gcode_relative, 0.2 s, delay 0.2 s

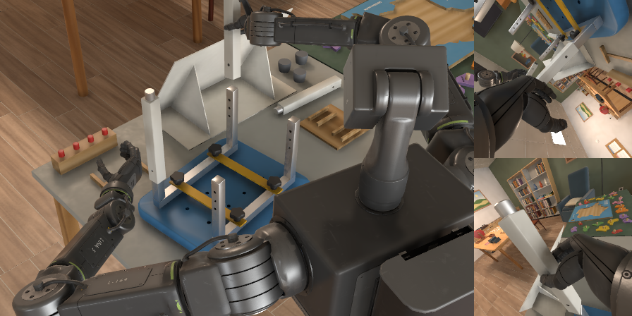R 778 -145 389, 79 38 -49, 36 -92 -14, 25, tips 13 16 104, 17 53 105, 3 54 105, -10 53 102, -23 72 92. L 626 230 239, 99 15 3, -15 99 5, 43, tips 12 -11 105, 17 -67 105, 3 -67 105, -10 -67 102, -24 -69 92. Base. Camera -461 513 1203, 66 -36 -66, -47 -88 1

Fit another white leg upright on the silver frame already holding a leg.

T1 G91 G1 X0.2 Y-0.2 Z-0.7 A0.0 B0.0 C0.0 S9.8
T2 G91 G1 X0.0 Y0.0 Z0.0 A0.0 B0.0 C0.0 S43.3
